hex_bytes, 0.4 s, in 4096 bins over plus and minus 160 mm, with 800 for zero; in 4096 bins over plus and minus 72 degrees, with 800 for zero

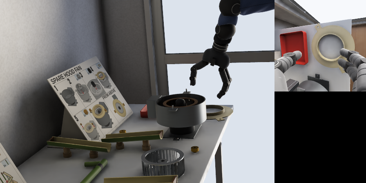R 249 495 1852, -27 92 28, 85 37 -37, 102, tips 0 -63 176, 15 62 178, -15 62 178. Base. Camera 1412, -2 26 97, 100 9 0

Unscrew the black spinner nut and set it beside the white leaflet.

6D2727629916808BCD7F380086380180073E7FF80073F7FF800800800
